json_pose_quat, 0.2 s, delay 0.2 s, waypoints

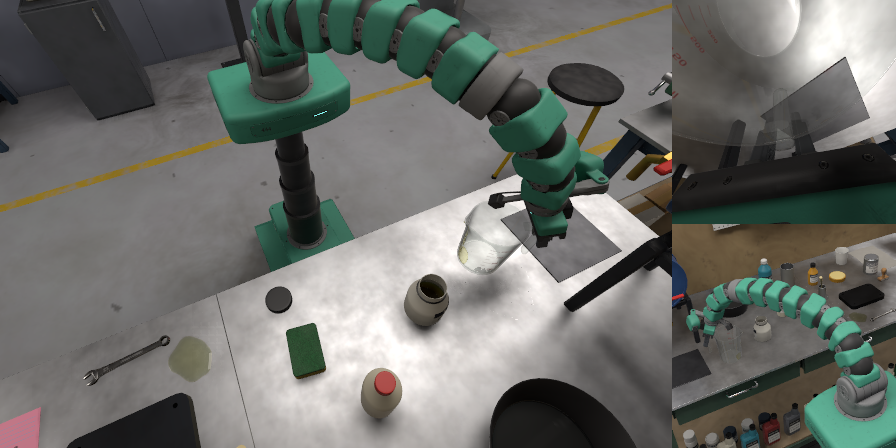R 723 351 96, 16 30 -94, -89 46 0, 22. Camera 915 -201 724, -54 21 -82, 41 91 -3
{"arm": {"position": [0.723, 0.351, 0.096], "rotation": [0.149, -0.514, 0.840, 0.090], "gripper": 0.022}}

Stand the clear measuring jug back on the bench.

{"arm": {"position": [0.725, 0.351, 0.096], "gripper": 0.055}}
